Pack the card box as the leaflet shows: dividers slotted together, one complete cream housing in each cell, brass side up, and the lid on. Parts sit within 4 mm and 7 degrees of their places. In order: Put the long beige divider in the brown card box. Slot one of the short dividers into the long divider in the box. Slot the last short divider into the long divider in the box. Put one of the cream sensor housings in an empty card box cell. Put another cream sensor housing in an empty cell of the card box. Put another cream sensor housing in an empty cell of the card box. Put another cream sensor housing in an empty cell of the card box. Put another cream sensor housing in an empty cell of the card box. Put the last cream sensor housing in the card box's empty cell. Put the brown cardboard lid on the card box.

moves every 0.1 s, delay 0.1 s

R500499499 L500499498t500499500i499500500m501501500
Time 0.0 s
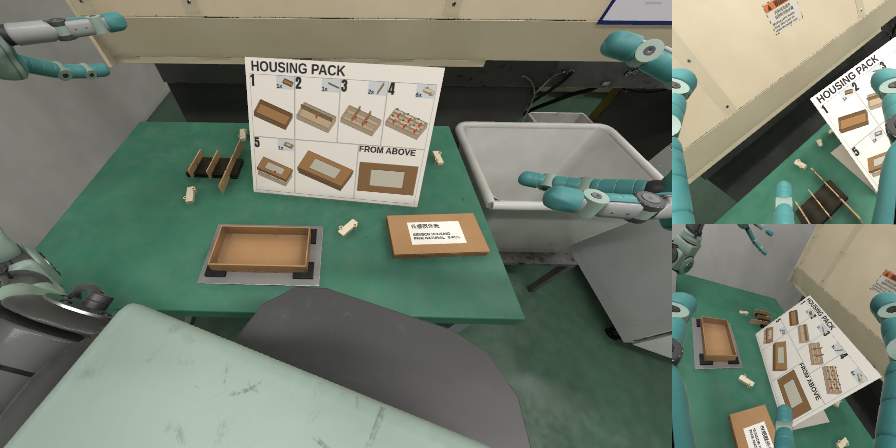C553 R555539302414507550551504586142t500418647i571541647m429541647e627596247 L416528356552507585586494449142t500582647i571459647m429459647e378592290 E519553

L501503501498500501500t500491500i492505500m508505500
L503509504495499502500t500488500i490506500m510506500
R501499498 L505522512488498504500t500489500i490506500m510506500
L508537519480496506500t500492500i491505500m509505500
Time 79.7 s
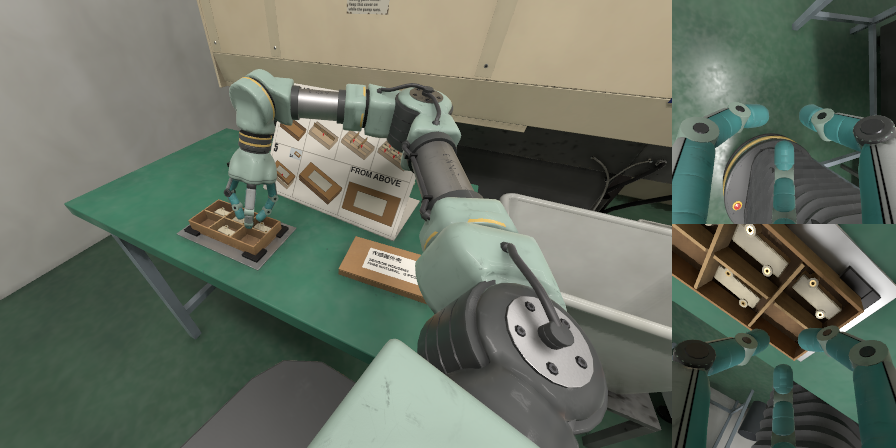C541 R457590359474594478592517464030t500477646i520511646m480511646e537540363 L374593240483584552500448585031t500523646i520488647m480488646e386553139 E452541

R582500480498508525500m500501500
R582501480501508520500
R582500481505509515500
R582500482509510511500
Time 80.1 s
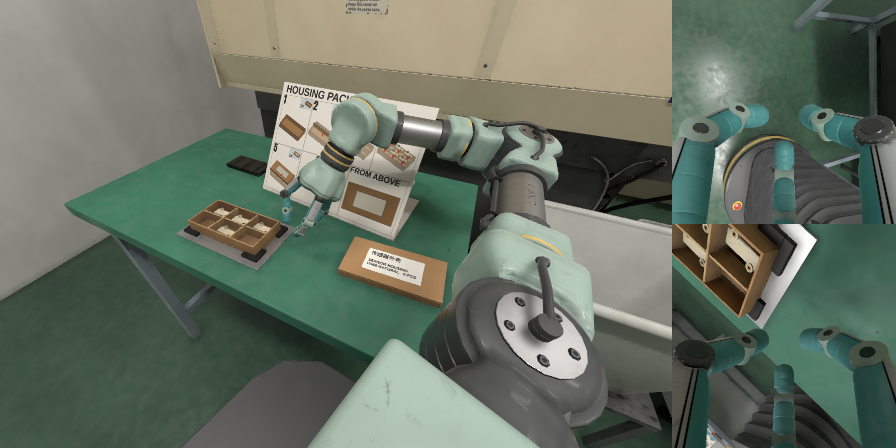C541 R484590353447582482579542456030t500477647i520512647m480512647e579552352 L373593240483584552500448585031t500523646i520488647m480488646e386553140 E452541

R582499484511511507500e580518420
R582499486513513503500e569520415
R581498489513514500500e556520413
R581498493513515498500e547518410
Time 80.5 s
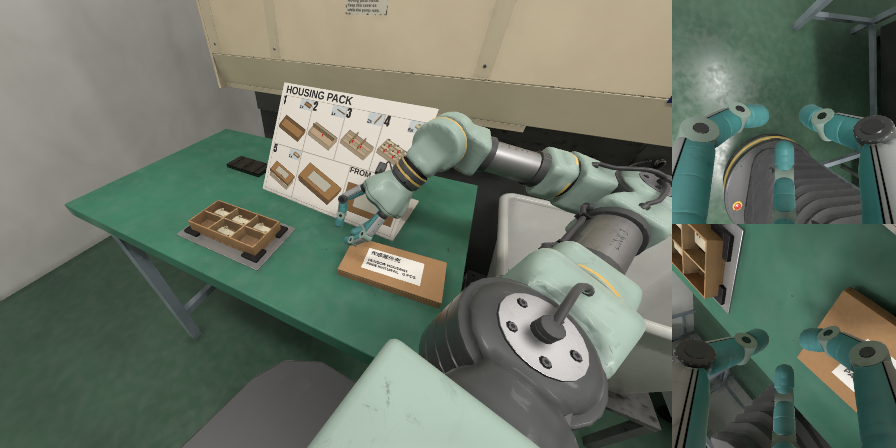C541 R511590349438579501569554452030t500477647i520512647m480512647e608558326 L373593240483584552500448585031t500523646i520488647m480488646e386553140 E452541

R581498499511517497500
R580498507508518497500
R577498519503519497500e516500439
R572498532498520498500e508495464
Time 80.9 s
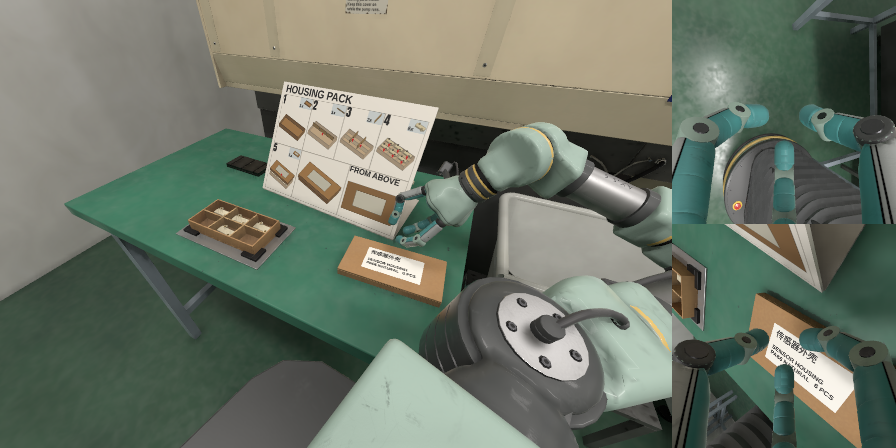C541 R538589350443579522560559446030t500477647i520512647m480512647e622562296 L373592240483584552499448585031t500523646i520488647m480488646e385553141 E452541

R562500547494520499500e503491492
R551502558493521499500e497488518
R537504568494520498500e493488536
R525504574497520496500e489487547
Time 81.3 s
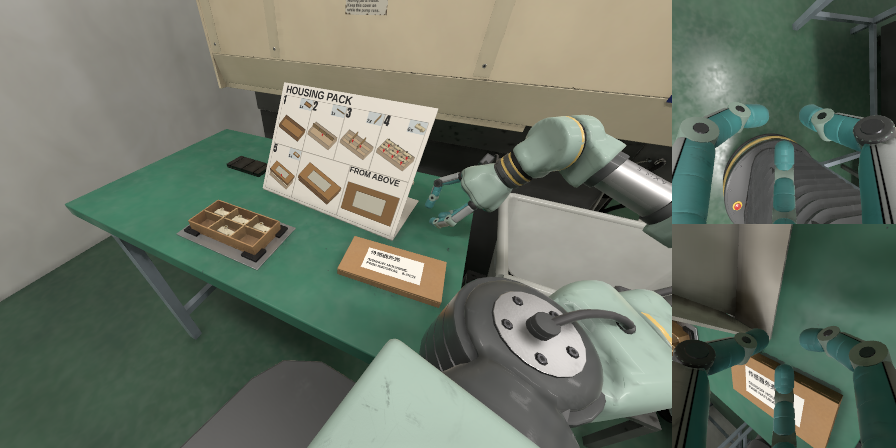C541 R559590366450581530546555430030t500477647i520512647m480512647e623561289 L373593240483584552499448585031t500523646i520488647m480488646e385553141 E452541

R514506578502519495500e484491553
R505508580505518494500
R499508580509517493500
R494509579511516493500
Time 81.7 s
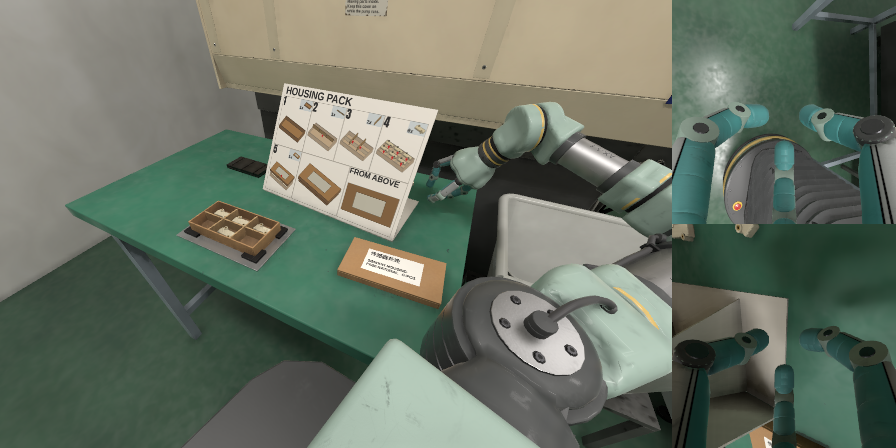C541 R564594393461583540533553422030t500477647i520512647m480512647e619558305 L373593240483584552500448585031t500523646i520488647m480488646e385553140 E452541

R491510575513515493500
R489511568513513493500e474502543
R489511552511510494500
R491509535508506496500
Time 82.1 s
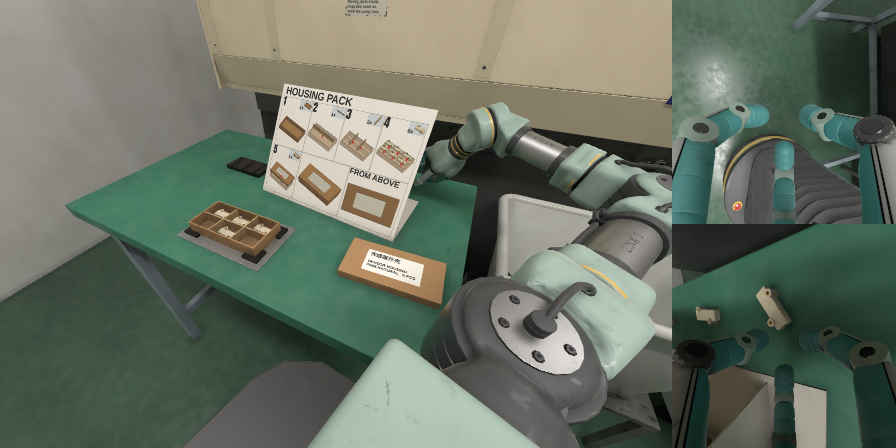C541 R563598418476579556525561425031t500477647i520512647m480512647e611557321 L373593240483584551500448585031t500523646i520488647m480488646e386553140 E452541

R494505518505503498500
hold
R498499501
hold
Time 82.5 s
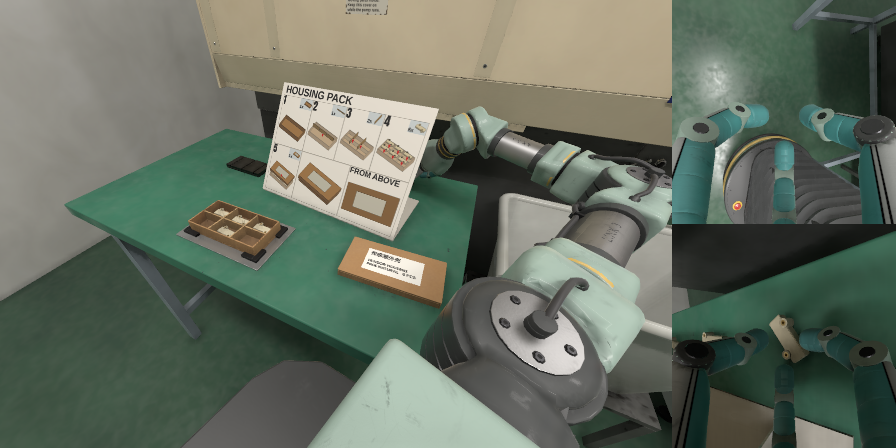C541 R561599425480577561524564427031t500477647i520512647m480512647e607557327 L373593240483584551500448585031t500523646i520488647m480488646e386553140 E452541

hold
hold
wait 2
R499498498
hold
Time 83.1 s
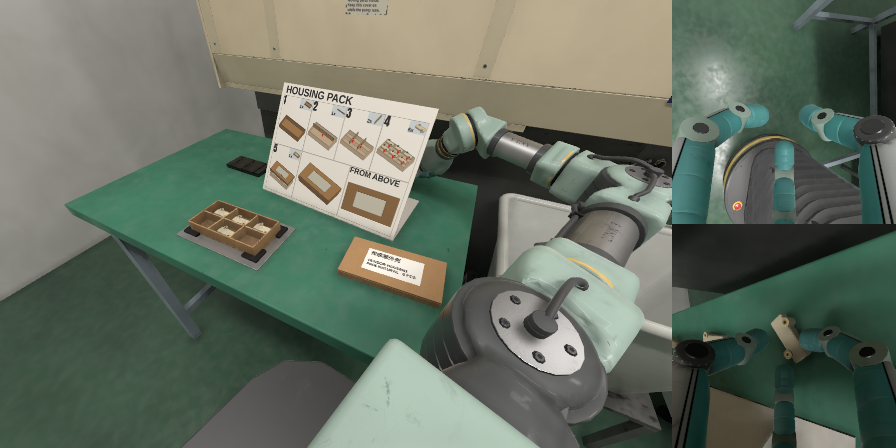C541 R561599425480577561524564427031t500477647i520512647m480512647e607557327 L373593240483584552500448585031t500523646i520488647m480488646e386553140 E452541

hold
hold
R498500500
R496501500
R495505501
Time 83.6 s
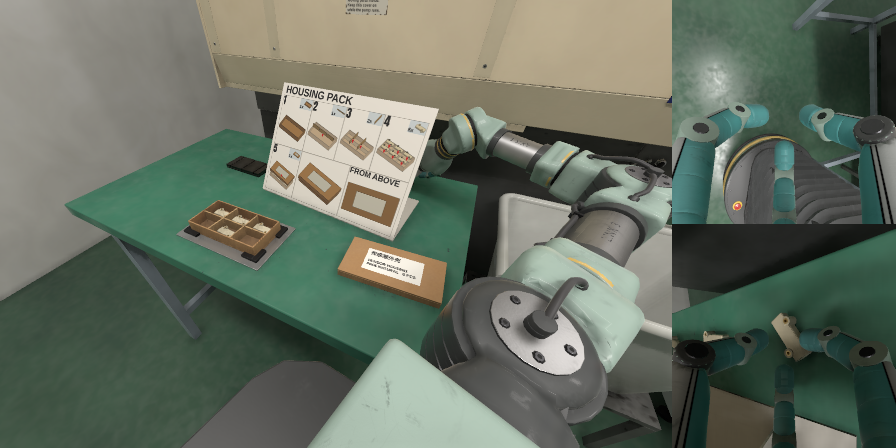C541 R560599425480577561524564427031t500477647i520512647m480512647e607557327 L373593240483584552500448585031t500523646i520488647m480488646e386553140 E452541

R496507501
R497509500
R499510500
R499509499
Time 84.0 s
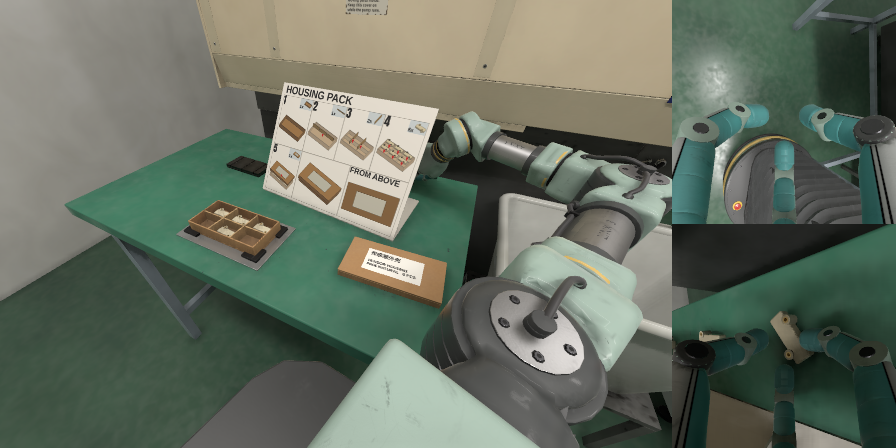C541 R559602425480577561524564427031t500477647i520512647m480512647e606557328 L373593240483584552500448585031t500523646i520488647m480488646e386553140 E452541

R500507499t500504500i496497500m503498500
R500505499t500511500i490494500m510494500
R500503499t500504499i495497498m505497498
R500502499t500508496i489494494m511494495
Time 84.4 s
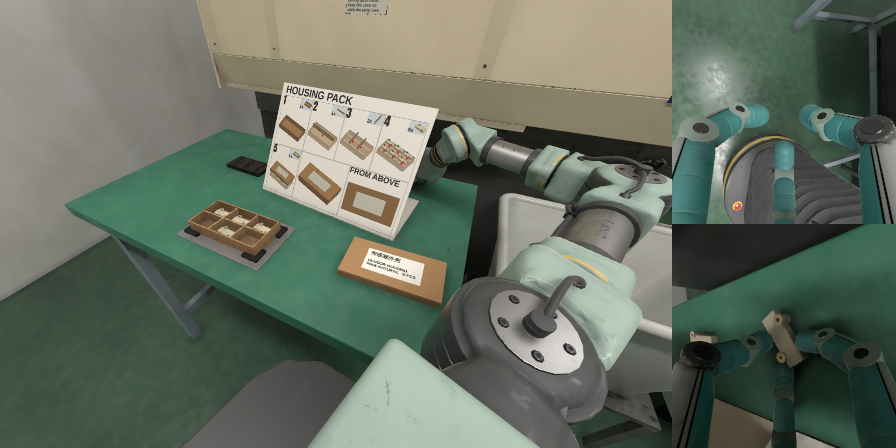C541 R559605425480577561524564427020t500483647i516508647m484509647e606557329 L373593240483584552500448585031t500523646i520488647m480488646e386553140 E452541

Rt500509494i484493490m515493491
Rt500510495i484493491m515493491
Rt500506497m515494492
Rt500502500
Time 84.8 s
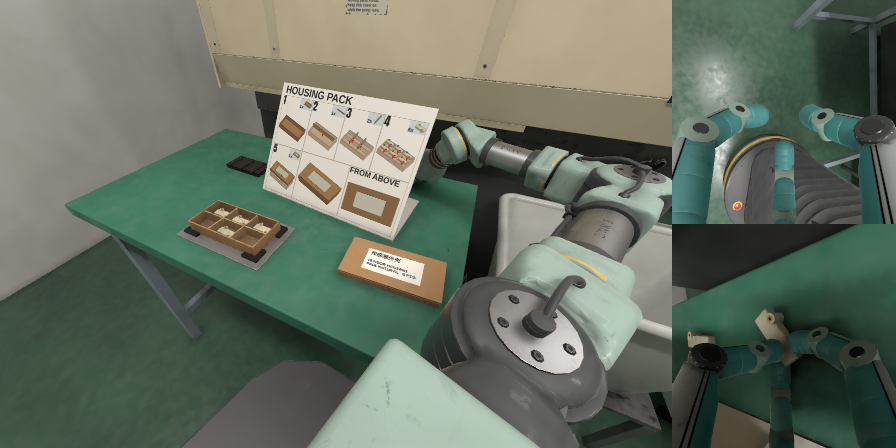C541 R559606425480577561524564427010t500492642i515504645m485505645e606557329 L373593240483584551500448585031t500523646i520488647m480488646e386553140 E452541

Rt500501500
R502494496500501501500
R503488491499501502500
R506480478496502504500
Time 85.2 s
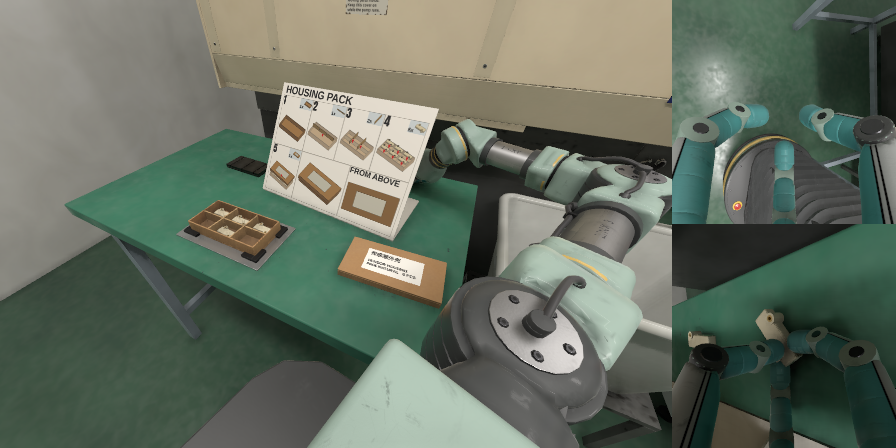C541 R559606425480577561523564427010t500491642i515503645m485505645e606557328 L373593240483584551500448585031t500523646i520488647m480488646e386553140 E452541

R509474460492502507500i485498493m515496493
R511471443488503510500e523501465
R511471431485503513500e524502460
R508474424483503514500m516496493e523503457
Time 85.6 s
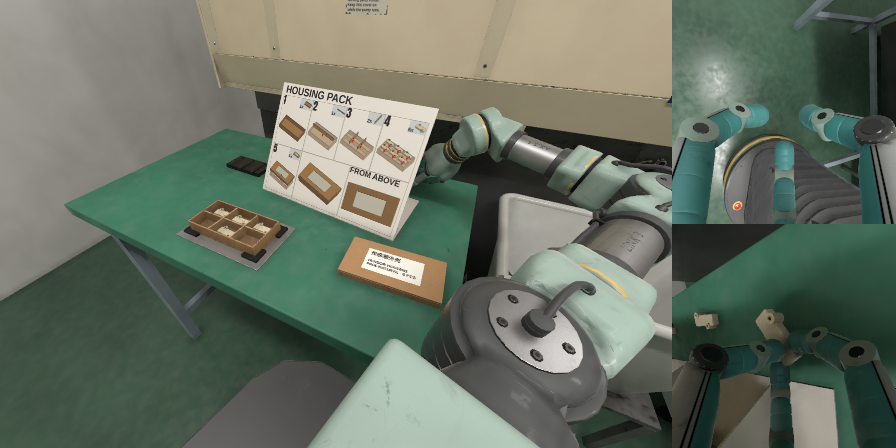C541 R562598411475580554516559421010t500492642i514504645m485505645e611556321 L373593240483584551500448585031t500523646i520488647m480488646e386553140 E452541

R506477421482502515500
R503481420482501515500
R500485419482499515500i484498493
R493488419483497515500e514509454
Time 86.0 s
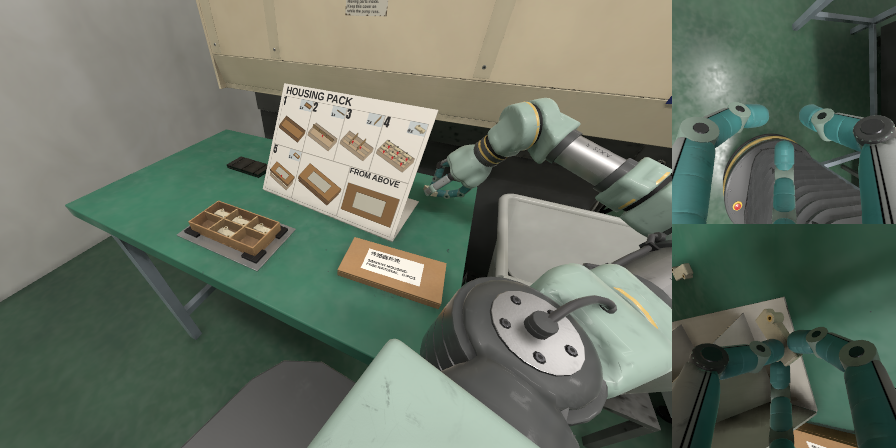C541 R563591385463584539505544410010t500492642i515504645m485505645e619558306 L373593240483584552500448585031t500523646i520488647m480488646e386553140 E452541

R486491420485494515500m516497492e511513456
R474494425488490514500e507519465
R461498432491486513500i484499493e503521477
R446499446496483511500e498521498
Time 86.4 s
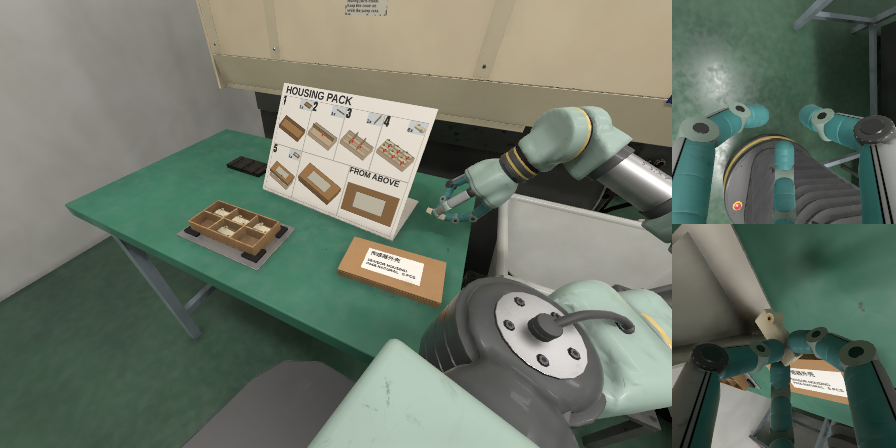C541 R557588359447582523505530405010t500492642i514504645m485505645e623561290 L373593240483584552499448585031t500523646i520488647m480488646e385553141 E452541

R434499461500481508500e493517522
R425498477505480504500e488508545
R421496490508480500500e480497567
R419494500509481498500e470486582
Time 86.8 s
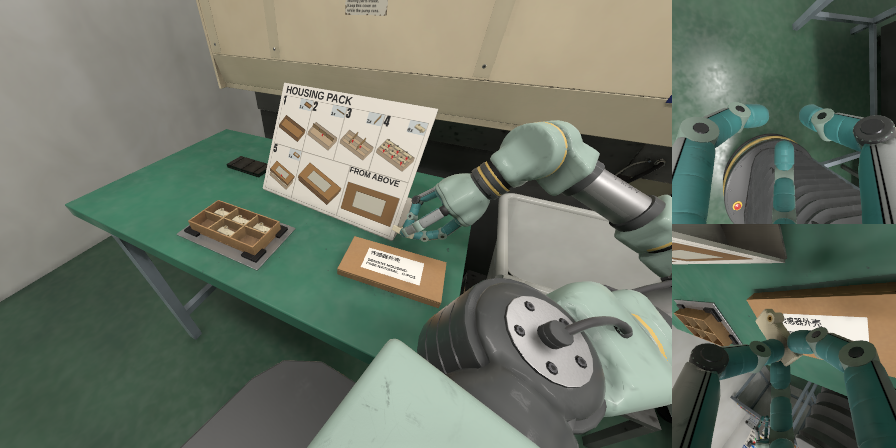C541 R535588346437577511523532408010t500492642i514504645m485505645e622567294 L373593240483584552500448585031t500523646i520488647m480488646e385553141 E452541

R419492506510482497500e461479588
R419492511511483496500
R420492514512484495500
R420493516512484495500
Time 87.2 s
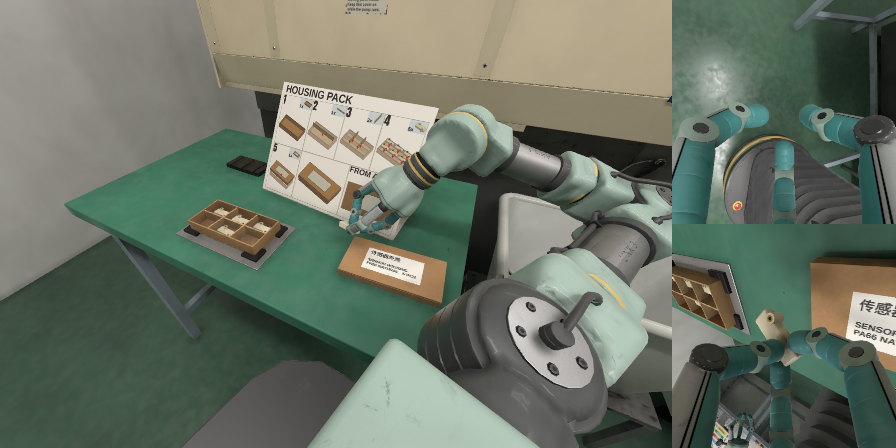C541 R507586349439579507543540419010t500492642i514504645m485505645e610561322 L373593240483584551499448585031t500523646i520488647m480488646e385553140 E452541

R420493517512484495500m517497492
R420495518512484495500i483499492e419476561
R420496519512484495500e417478552
R421498520512485496500e417478541
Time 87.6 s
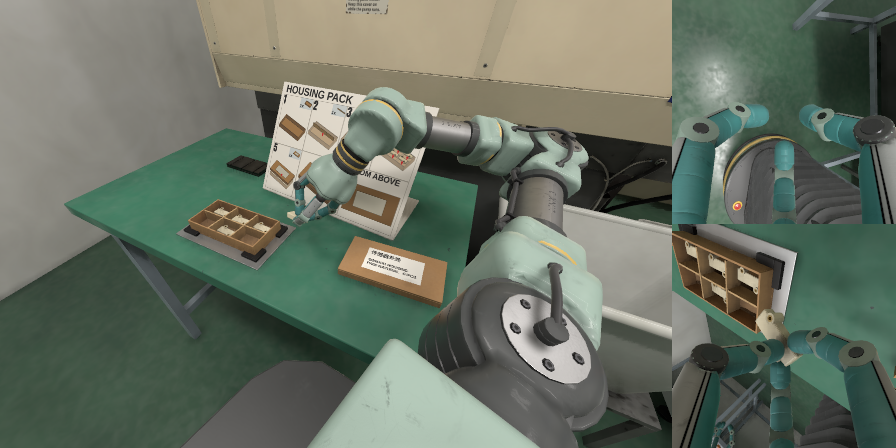C541 R480584355444582506560546435010t500492642i514504645m485505645e586552348 L373593240483584551500448585031t500523646i520488647m480488646e386553140 E452541

R421501521512485496500
R422504521512485497500
R422506521512485498500
R425510520512485499500i483499492
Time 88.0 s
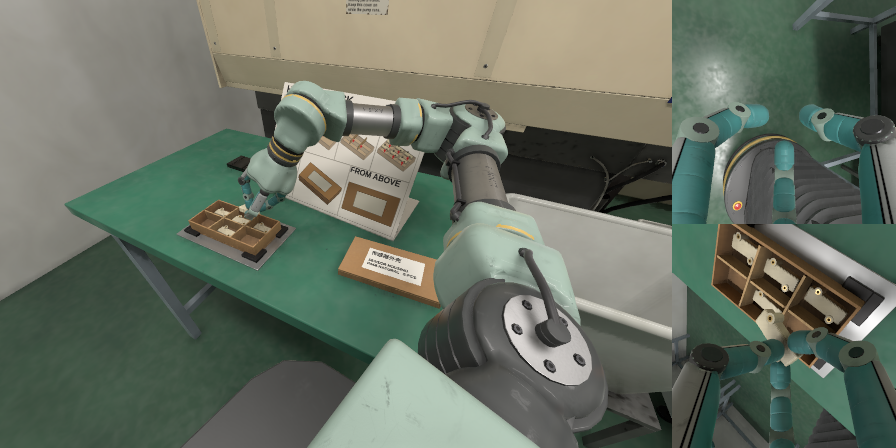C541 R454585362447584507573550454010t500492642i514504645m485505645e558545360 L373593240483584551499448585031t500523646i520488647m480488646e386553140 E452541

R430514519512486499500
R444516516510489500500
R462517511507493500500
R480513507
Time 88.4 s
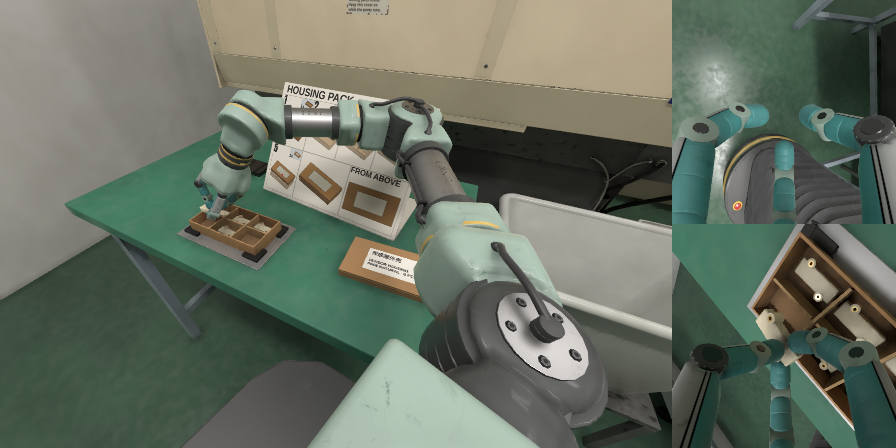C541 R431590368447584509580554472010t500492642i514504645m485505645e535545363 L373593240483584552499448585031t500523646i520488647m480488646e387553140 E452541

R493508504502499500500
hold
Rm517498492
R501499500500500501500
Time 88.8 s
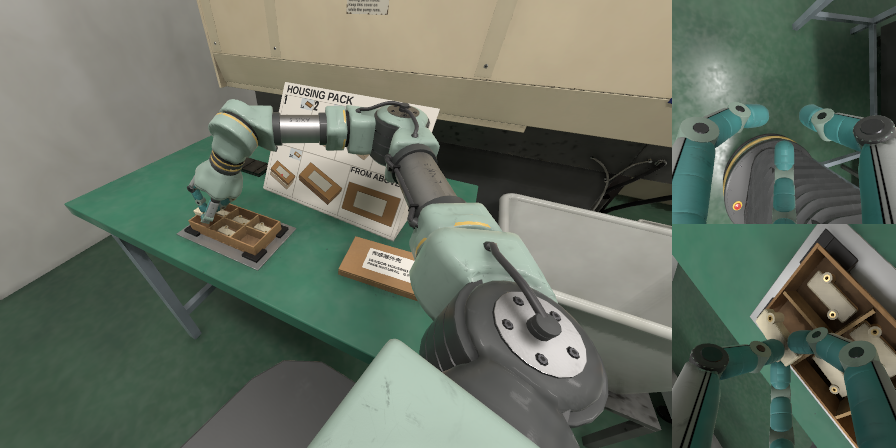C541 R427593369447584510580554475010t500492642i514504645m485505645e529547363 L373593240483584552500448585031t500523646i520488647m480488646e386553140 E452541

Rt500500499
Ri483500492
R501498500500500499500
R500499502496498492500t500500501
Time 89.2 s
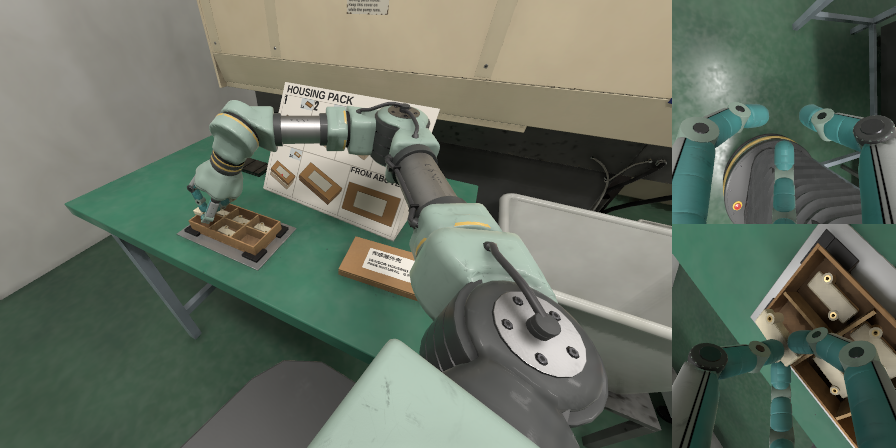C541 R427593369446584510580555475010t500491641i514504645m485505645e529547363 L373593240483584552499448585031t500523646i520488647m480488646e386553140 E452541

R497499503491497483500t500502500i486496493m515495493
R494501503487497477500
R492502503486497474500
R492504503486498474500i485497493
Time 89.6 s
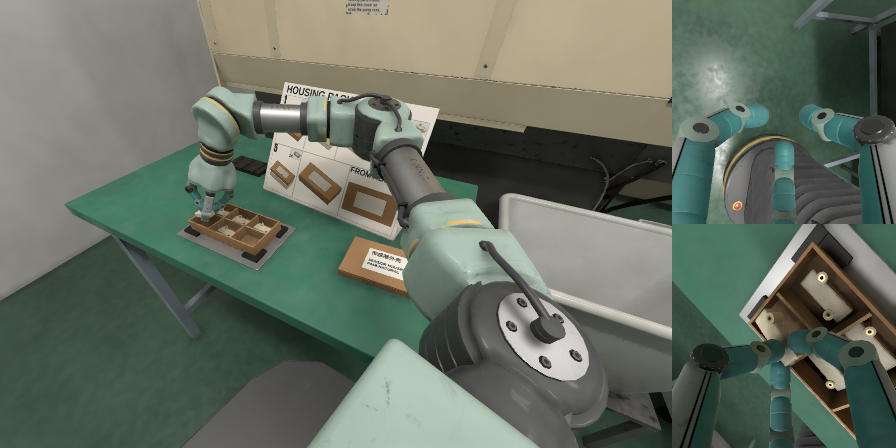C541 R426594370463593499589536472010t500492642i515504645m485505645e521543362 L373593240483584552500448585031t500523646i520488647m480488646e386553140 E452541

R492505503487498474500m515496492
R492505503489499477500
R493504503491500480500i487496493m514496493
R494503502494500485500t500501499i493499497m507498497
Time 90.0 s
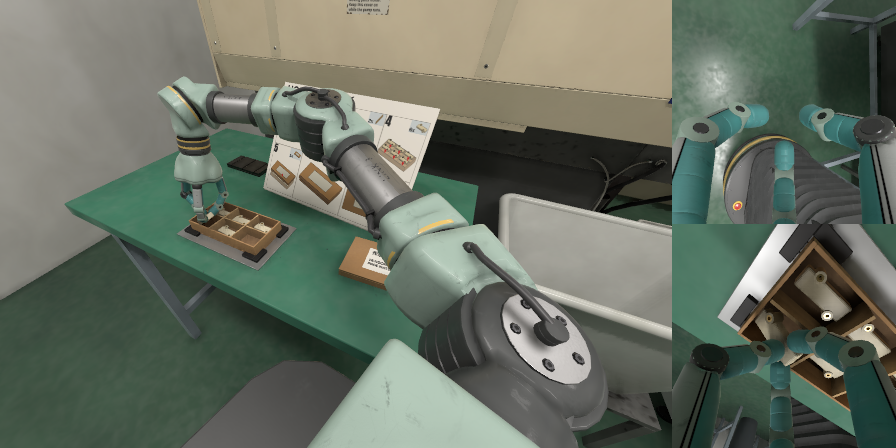C541 R424597371491598484596504471010t500492642i515503645m485505645e498539355 L374593240483584552499448585031t500523646i520488647m480488646e387553140 E452541

R496502501496500490500t500499500i500501500m500500501
R498501500498500494500t500498500i501501500m498501500
Rt500497500i502502500m498501500
R502501500t500497500m498501499
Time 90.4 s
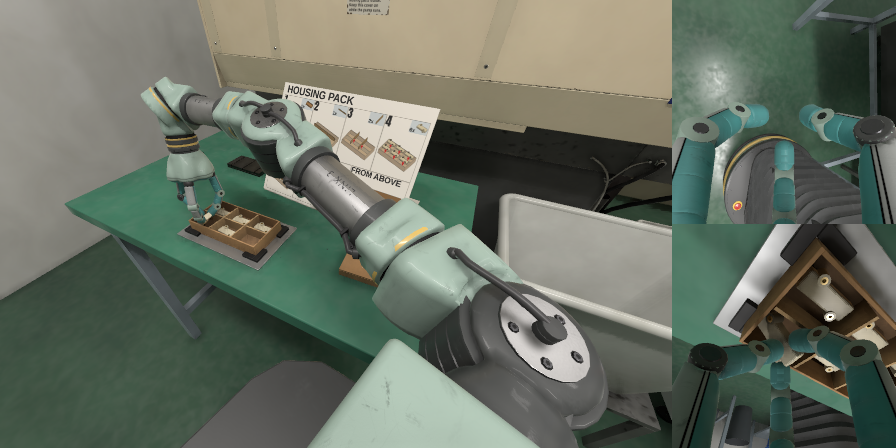C541 R423598371503598479595491471013t500490642i516504645m483506646e481540345 L374593240483584552499448585031t500523646i520488647m480488646e387553140 E452541

Ri501501500
hold
hold
hold
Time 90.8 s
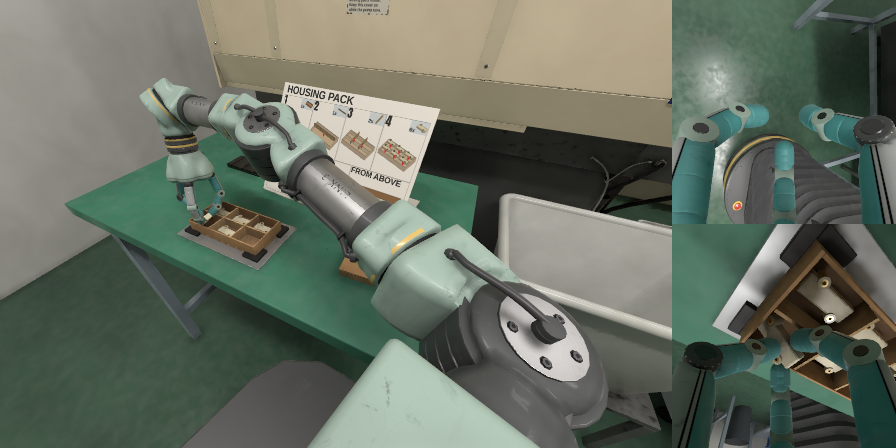C541 R422598372504598479595490471017t500488642i517505645m481507645e479541344 L374593240483584552499448585031t500523646i520488647m480488646e387553140 E452541

Ri501500500
R504499499
R505500498
hold
hold
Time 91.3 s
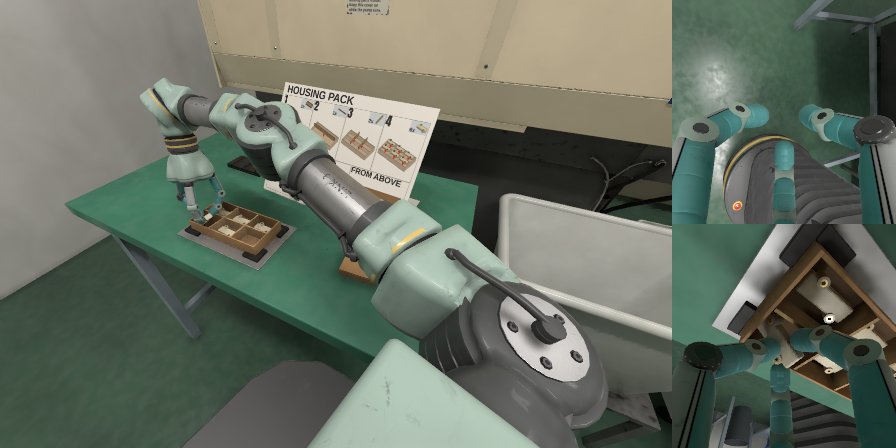C541 R423598372504598479595490471017t500488642i517505645m481507645e480541344 L374593240483584552499448585031t500523646i520488647m480488646e387553140 E452541

Rm501500500
R503499499t500496502i501503501m501501501
Rt500493503i501504501m500502501
Rt500493504i501504502m500503501
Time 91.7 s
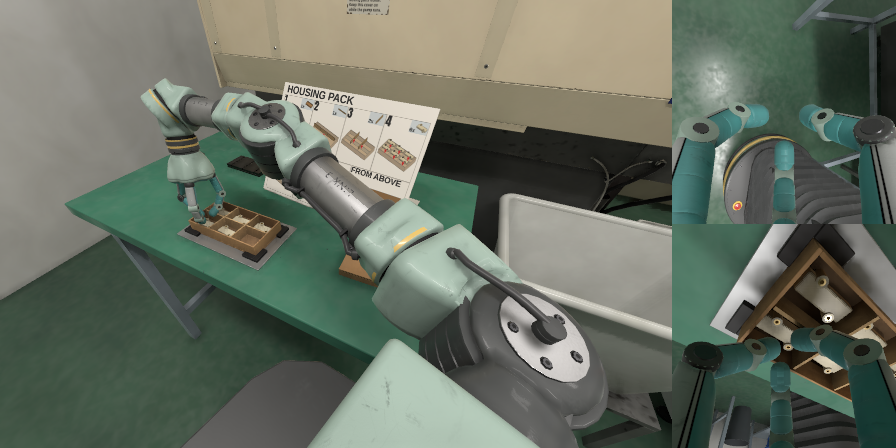C541 R423598371504598479595490471018t500487642i518505645m482507645e481541345 L374593240483584552499448585031t500523646i520488647m480488646e387553140 E452541

R505493498499500501500t500495503i501503501
R509486497499500503500t500495502i502503501m498503501
R517481495497501506500m498502500
R527480493496501510500t500497500
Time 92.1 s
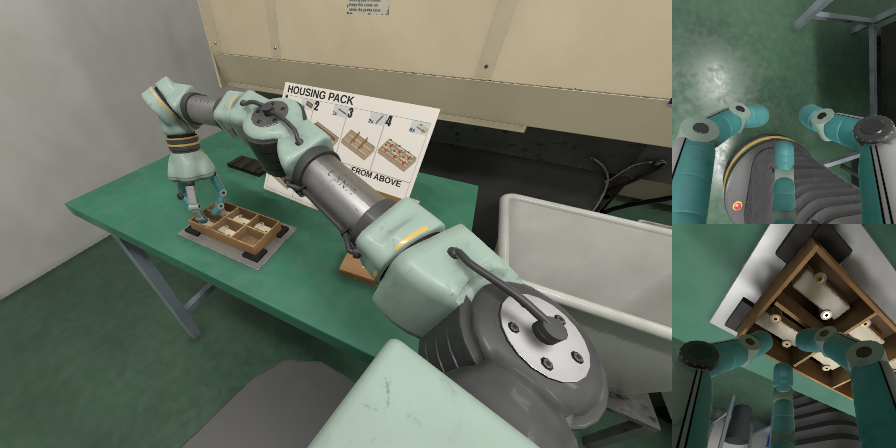C541 R424597371503598478595491471025t500480646i519510646m482510646e483540346 L374593240483584552499448585031t500523646i520488647m480488646e387553140 E452541

R534481490495502513500i501501500m499501500
R539482489494502514500
R547484486494502516500
R556486483493502519500
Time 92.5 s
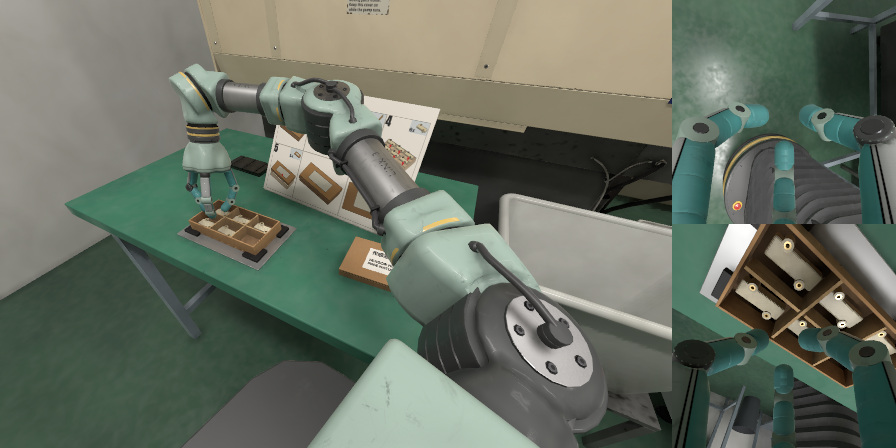C541 R433591368490596474595502470030t500477646i520511647m480511646e504536357 L374593240483584552500448585031t500523646i520488647m480488646e387553139 E452541

R567488481494503521500
R577490480495503522500
R583491480498503521500
R586493480501503518500
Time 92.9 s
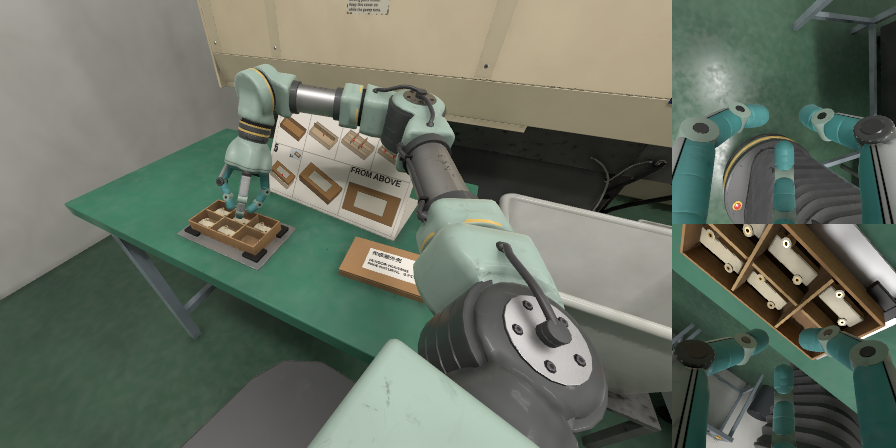C541 R452586363468590469592521466030t500477646i520511647m480511647e539542363 L374593240483584552500448585031t500523646i520488647m480488646e387553139 E452541

R586494480504504515500
R585495482507504512500
R585495483509505510500
R585496485512505507500
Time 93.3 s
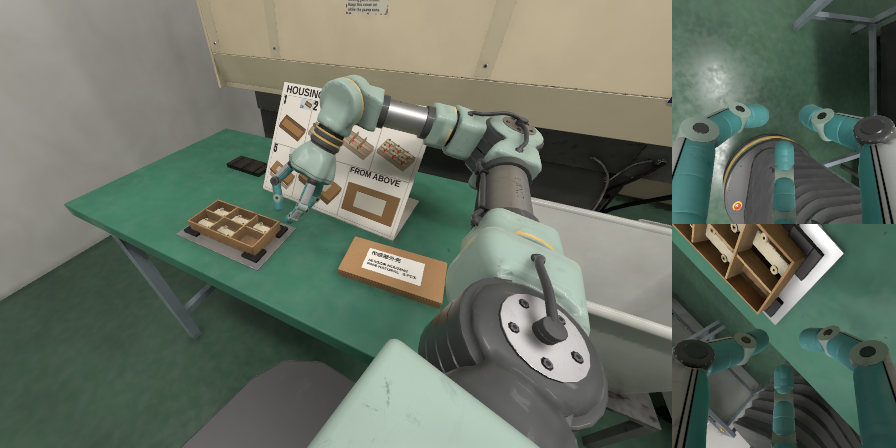C541 R480584357449582475584540463030t500477646i520511647m480511647e576550353 L373593240483584552500448585031t500523646i520488647m480488646e386553140 E452541

R586496487514505505500e574523434
R586496490515505502500e566527430
R585497494516505501500
R585498497517506500500
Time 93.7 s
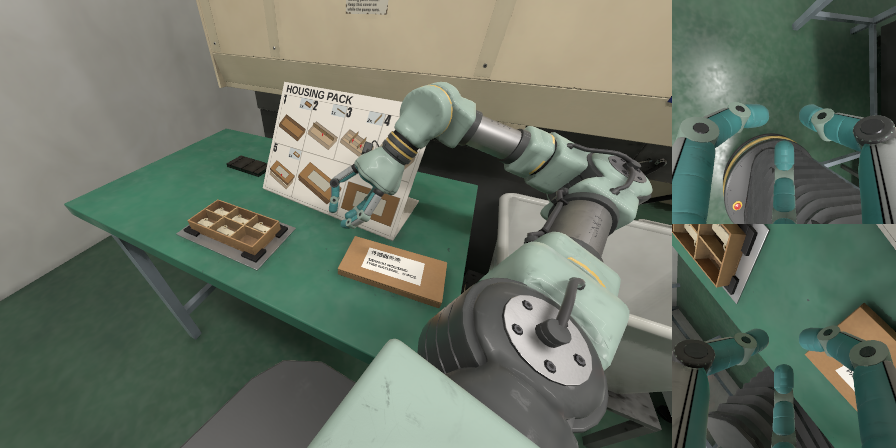C541 R509583353442581491578552466030t500477646i520511647m480512647e604557331 L373593240483584552499448585031t500523646i520488647m480488646e386553140 E452541

R584499503517506499500
R584500508517506497500e530513429
R581501519514505497500e521507442
R577503531511504497500e513500460
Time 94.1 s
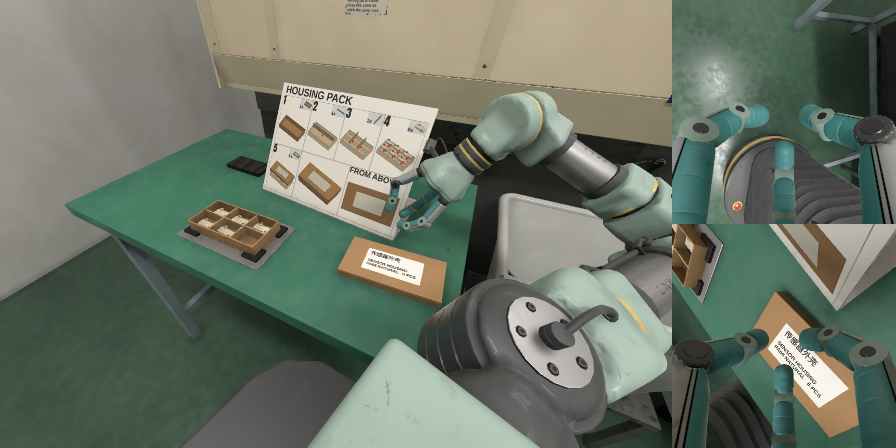C541 R537583354442581511576558471030t500477646i520511647m480512647e618565305 L373593240483584552500448585031t500523646i520488647m480488646e385553140 E452541

R567505546506502497500e505491487
R553508559501500497500e496484518
R535510571497499498500e487480544
R518512579495500499500e477479564
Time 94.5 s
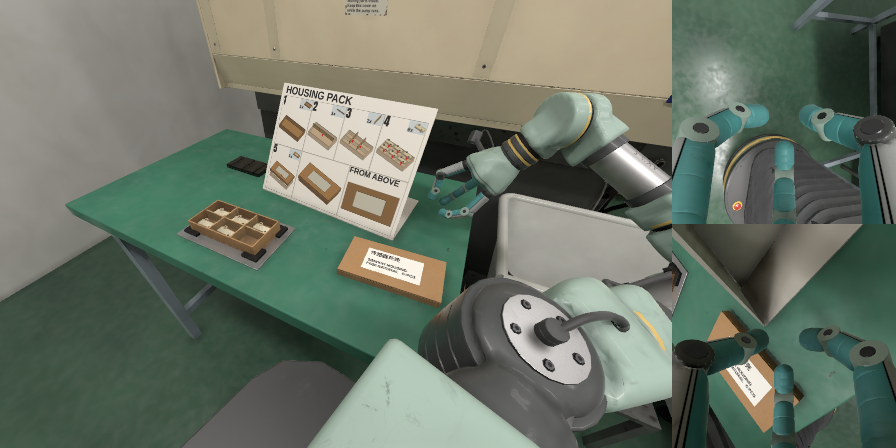C541 R560584368445581521577559474030t500477646i520511647m480512647e621563298 L373593240483584552500448585031t500523646i520488647m480488646e385553141 E452541

R501513583495501499500e468483572
R486513582495503500500e460487574
R474513579498504501500e455491571
R465512576500506502500
